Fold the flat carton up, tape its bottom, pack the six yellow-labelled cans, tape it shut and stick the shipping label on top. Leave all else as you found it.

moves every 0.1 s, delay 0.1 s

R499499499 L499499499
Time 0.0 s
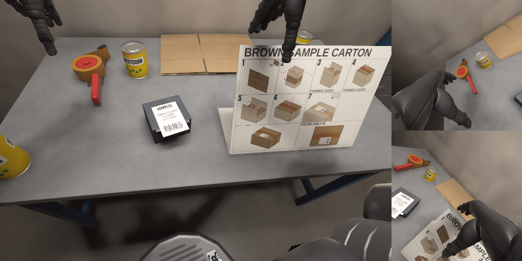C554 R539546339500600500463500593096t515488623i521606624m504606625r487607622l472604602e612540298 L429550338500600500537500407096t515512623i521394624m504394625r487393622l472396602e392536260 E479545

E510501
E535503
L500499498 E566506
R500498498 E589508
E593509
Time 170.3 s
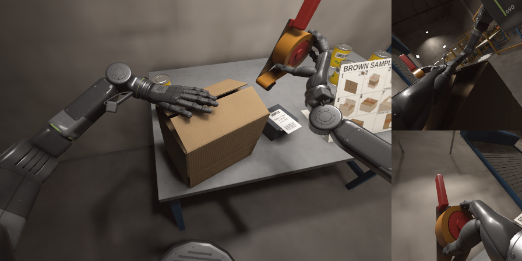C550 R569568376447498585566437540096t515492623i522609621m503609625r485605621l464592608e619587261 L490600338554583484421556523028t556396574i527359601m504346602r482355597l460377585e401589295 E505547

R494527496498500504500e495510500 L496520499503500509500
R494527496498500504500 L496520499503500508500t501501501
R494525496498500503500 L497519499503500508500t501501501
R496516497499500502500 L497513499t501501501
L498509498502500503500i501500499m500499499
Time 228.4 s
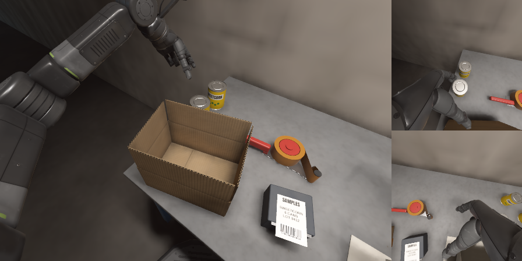C550 R636568293444583496567548557096t515488623i523601626m506606625r490540566l479539560e634544209 L492579375546585473495472404096t515512623i523394624m506394625r490460566l479461560e415559311 E505547

R555519467501492487500 L507516511513515508500
R554520468501492487500 L507516511512515508500
R554521468501491488500 L508515510513515509500
R554522468501492488500 L508515510513515509500
R553524468501492487500 L508515510513515508500
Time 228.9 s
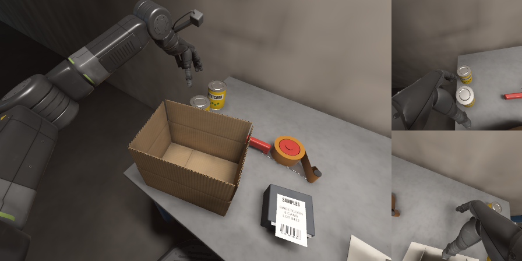C550 R667580276464593490566532568096t515488623i523601626m506606625r490540566l479539560e629539197 L496589382525596485470493405096t515512623i523394624m506394625r490460566l479461560e421561313 E505547

R552526468501492487500 L507516510513514508500e508502502
R551528469501492488500 L506516510512514508500
R551529469501492488500 L507514509512514508500
R551531470501492488500 L507515509512514508500
R547529472501493489500 L506515509511513507500
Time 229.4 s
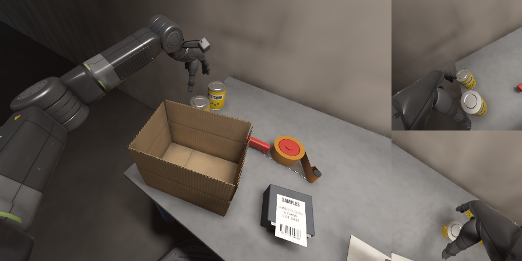C550 R694594260485598489561519577096t515488623i523601626m506606625r490540566l479539560e629542195 L499597387509600501448505415096t515512623i523394624m506394625r490460566l479461560e425563314 E505547

R530519482501495492500 L504509506508509504500
R511507493 L501503502
hold
hold
hold
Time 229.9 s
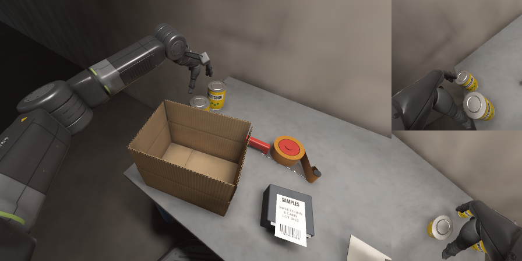C550 R702600256492599489559514580096t515488623i523601626m506606625r490540566l479539560e630545196 L500599389505600507441509420096t515512623i523394624m506394625r490460566l479461560e426565314 E505547

hold
hold
R499500502 L499500501
R498499503 L499500502
R498499502
